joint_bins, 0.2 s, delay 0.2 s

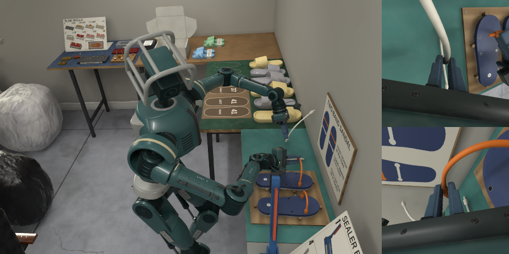R joints 68 6 -101 85 -16 -50 -15, 560 150 111, 83 52 -22, 4 -45 -89, 11. L joints 64 68 -68 100 91 -61 19, 508 297 120, 32 -38 -87, -20 -92 33, 11. Torso joints 403. Base. Camera 461 -937 1088, -27 76 -60, 96 27 -9

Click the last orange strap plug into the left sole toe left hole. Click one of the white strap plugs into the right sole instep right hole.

143 112 110 120 161 113 84 0 123 128 125 130 116 143 101 1 128 128 128 128
